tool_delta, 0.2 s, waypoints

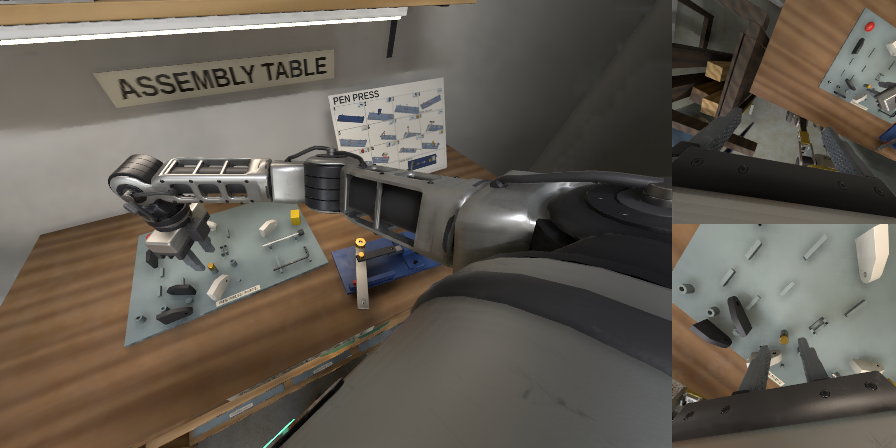R -294 419 279, 1 100 0, 7 0 100, 38. L -530 94 10, 0 100 0, 79 0 62, 110. Base. Head -38 48. Camera 1344, 0 74 67, 100 0 0

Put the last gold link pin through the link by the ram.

R500500500500501500500 B500500500
